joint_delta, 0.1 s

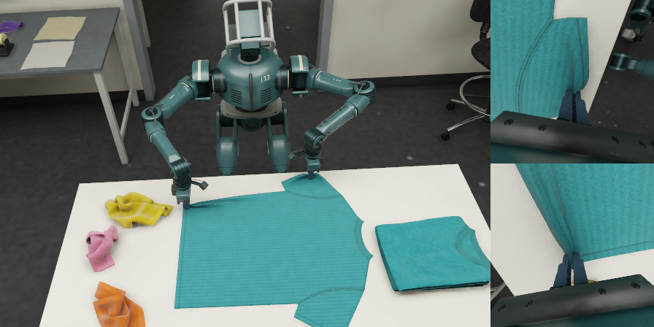R joints 91 37 -93 66 -88 89 -61, 579 -275 822, -1 -1 -100, 100 0 -1, 6. L joints 105 50 -109 105 97 -80 -36, 455 227 827, 0 0 -100, -100 -1 0, 3. Torso joints 259. Base. Camera 1804 -16 2281, -70 -1 -71, 2 100 -4

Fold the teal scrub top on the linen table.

R505530502558501504528501 L512519506535504487517498 B500500500
